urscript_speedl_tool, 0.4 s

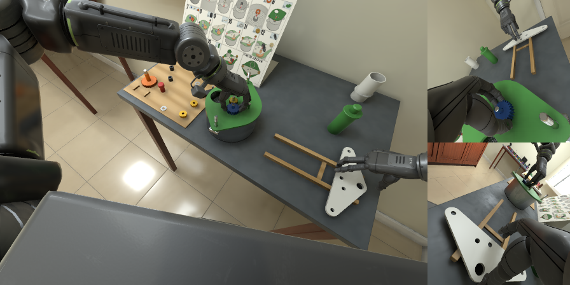R 381 437 145, 0 100 0, -84 0 54, 81, tips 12 -11 103, 20 90 104, 6 89 105, -8 34 55, -18 33 50. L 56 377 333, 2 100 2, -100 2 -6, 29, tips 13 -18 105, 20 -59 105, 5 -60 105, -9 -36 47, -18 -35 43. Base. Head 10 60. Camera 486, 0 87 50, 100 0 0

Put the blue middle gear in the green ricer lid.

speedl(in_tool([0.000, 0.000, 0.000, 0.00, 0.00, 0.00]), a=5) # right
rq_move(0) # right
set_thumb([0.000, 0.000, 0.000]) # right
set_index([0.000, 0.000, 0.000]) # right
set_middle([0.000, 0.000, 0.000]) # right
set_ring([0.000, 0.000, 0.000]) # right
set_little([0.000, 0.000, 0.000]) # right
speedl(in_tool([0.001, 0.000, -0.001, 0.00, 0.00, 0.00]), a=5) # left
rq_move(160) # left
set_thumb([-0.003, 0.033, 0.005]) # left
set_index([0.002, -0.018, 0.003]) # left
set_middle([0.000, -0.015, 0.003]) # left
set_ring([0.000, 0.000, 0.000]) # left
set_little([0.000, 0.000, 0.000]) # left
set_base([0.000, 0.000, 0.000])
set_head([0.00, 0.00])
